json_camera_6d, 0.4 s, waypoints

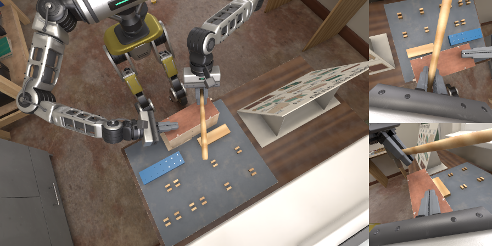R -36 10 685, 91 -8 41, 24 90 -35, 1. L 60 -78 660, 7 67 74, -100 4 6, 12. Base. Camera 806, -6 -34 -94
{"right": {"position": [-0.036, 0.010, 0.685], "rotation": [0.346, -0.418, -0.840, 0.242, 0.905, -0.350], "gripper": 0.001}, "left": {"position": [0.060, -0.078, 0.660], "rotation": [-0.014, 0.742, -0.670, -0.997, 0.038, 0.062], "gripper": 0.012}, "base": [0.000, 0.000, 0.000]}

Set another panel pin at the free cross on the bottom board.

{"right": {"position": [0.004, -0.061, 0.711], "rotation": [0.340, -0.436, -0.833, 0.294, 0.891, -0.347], "gripper": 0.000}, "left": {"position": [0.059, -0.079, 0.660], "rotation": [-0.014, 0.744, -0.668, -0.997, 0.039, 0.065], "gripper": 0.000}, "base": [0.000, 0.000, 0.000]}
